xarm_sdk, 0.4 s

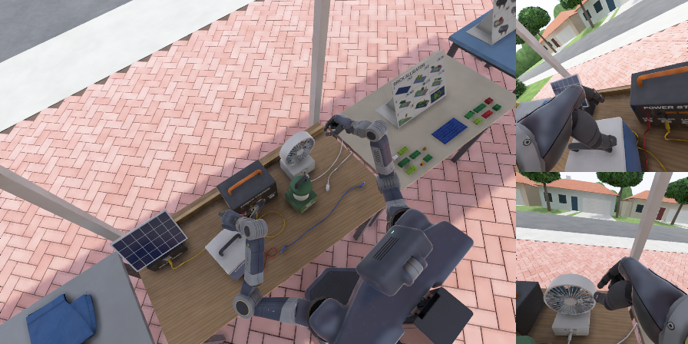R 581 -367 369, 43 40 -80, 87 -43 25, 0, tips 15 35 125, 16 58 125, 6 43 74, -10 40 66, -22 39 60. L 592 198 286, 21 -7 -97, -91 -37 -17, 75, tips 15 -4 125, 23 -92 127, 6 -96 125, -10 -40 66, -21 -39 60. Base. Camera 122 294 1426, 43 -25 -87, -67 -74 -13
right.set_servo_cartesian([580.6, -366.6, 368.5, 162.8, -32.6, 72.9])
right.set_gripper_position(4)
right.move_thumb(15.0, 35.3, 124.8)
right.move_index(15.8, 58.0, 125.5)
right.move_middle(6.4, 43.5, 74.3)
right.move_ring(-9.8, 40.0, 66.1)
right.move_little(-21.6, 39.3, 59.7)
left.set_servo_cartesian([591.8, 198.3, 286.0, -169.8, -8.0, -69.6])
left.set_gripper_position(668)
left.move_thumb(15.1, -3.5, 124.7)
left.move_index(23.4, -92.3, 126.6)
left.move_middle(6.0, -95.6, 125.4)
left.move_ring(-10.0, -40.2, 66.0)
left.move_little(-21.5, -39.2, 59.5)
base.move(0.0, 0.0, 0.0)

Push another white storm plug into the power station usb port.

right.set_servo_cartesian([580.5, -366.3, 368.7, 162.8, -32.5, 72.9])
right.set_gripper_position(6)
right.move_thumb(14.9, 35.5, 124.7)
right.move_index(15.7, 58.0, 125.3)
right.move_ring(-9.8, 40.2, 66.0)
right.move_little(-21.5, 39.2, 59.7)
left.set_servo_cartesian([568.2, 246.1, 290.1, -175.5, -2.2, -80.4])
left.set_gripper_position(448)
left.move_thumb(15.1, -14.8, 124.6)
left.move_index(23.4, -79.8, 125.6)
left.move_middle(6.0, -77.5, 125.5)
left.move_ring(-10.0, -40.1, 66.0)
left.move_little(-20.8, -39.6, 59.6)
base.move(0.2, 0.0, 0.0)
